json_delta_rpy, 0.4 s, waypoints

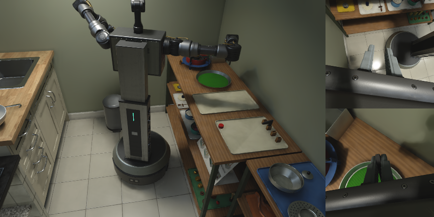R 468 -694 208, 61 -24 -76, -37 -93 1, 8. L 449 248 196, -2 -64 -77, -100 3 -1, 24. Base. Camera -1430 -431 1061, 78 13 -62, 18 -98 2

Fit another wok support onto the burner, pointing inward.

{"right": {"position": {"x": 128.5, "y": 110.1, "z": -2.9}, "rotation": {"roll": 0.3, "pitch": 0.2, "yaw": -2.7}, "grip": 0.00}, "left": {"position": {"x": -0.3, "y": 0.4, "z": 0.1}}}
